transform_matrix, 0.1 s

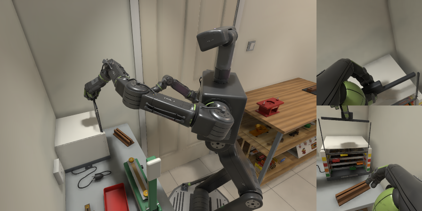R 438 -201 224, 12 57 -82, 98 5 18, 56, tips 15 12 124, 24 82 125, 6 82 125, -10 40 66, -21 39 60. L 679 1 360, 23 -17 -96, -79 -61 -8, 7, tips 15 -36 124, 23 -58 125, 6 -58 125, -10 -43 56, -22 -42 51. Base. Camera 135 766 814, 19 -84 -51, -98 -21 -1
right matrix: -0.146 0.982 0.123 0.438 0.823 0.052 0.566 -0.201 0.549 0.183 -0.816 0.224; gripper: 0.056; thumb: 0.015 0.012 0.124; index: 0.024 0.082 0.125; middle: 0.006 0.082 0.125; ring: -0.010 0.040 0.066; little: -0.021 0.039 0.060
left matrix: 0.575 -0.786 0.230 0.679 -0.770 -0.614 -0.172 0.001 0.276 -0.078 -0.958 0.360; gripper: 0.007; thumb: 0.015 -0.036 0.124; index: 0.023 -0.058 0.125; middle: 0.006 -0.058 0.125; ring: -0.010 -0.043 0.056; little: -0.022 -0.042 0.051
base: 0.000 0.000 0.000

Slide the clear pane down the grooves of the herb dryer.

right matrix: -0.146 0.982 0.123 0.438 0.823 0.052 0.566 -0.201 0.549 0.183 -0.815 0.225; index: 0.024 0.083 0.125; ring: -0.010 0.040 0.065
left matrix: 0.568 -0.789 0.236 0.677 -0.769 -0.610 -0.189 0.005 0.293 -0.074 -0.953 0.342; gripper: 0.000; thumb: 0.017 -0.054 0.118; index: 0.021 -0.050 0.122; middle: 0.005 -0.050 0.121; ring: -0.011 -0.042 0.056
